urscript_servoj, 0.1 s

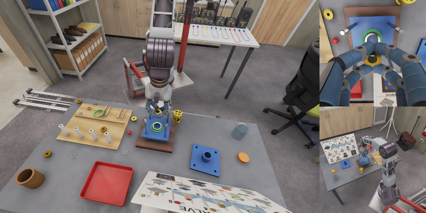R joints 29 11 109 0 60 -84, 719 -225 976, 0 0 -100, 57 82 0, 0, tips 20 -4 146, 18 9 146, -18 6 145, -18 -7 146. Torso joints 291. Base. Camera 1062 -397 1422, -60 31 -73, 43 90 4
servoj([0.5072, 0.1875, 1.9082, -0.0018, 1.0486, -1.4732])
rq_move(255)
set_thumb([0.020, -0.004, 0.146])
set_index([0.018, 0.009, 0.146])
set_middle([-0.018, 0.006, 0.145])
set_ring([-0.018, -0.007, 0.146])
set_torso([0.291])
set_base([0.000, 0.000, 0.0000])

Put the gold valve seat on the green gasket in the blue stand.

servoj([0.5071, 0.2293, 1.9664, -0.0045, 0.9479, -1.4716])
set_thumb([0.019, 0.006, 0.141])
set_index([0.018, -0.007, 0.138])
set_middle([-0.018, -0.008, 0.138])
set_ring([-0.018, 0.008, 0.138])
set_base([0.000, 0.000, -0.0002])
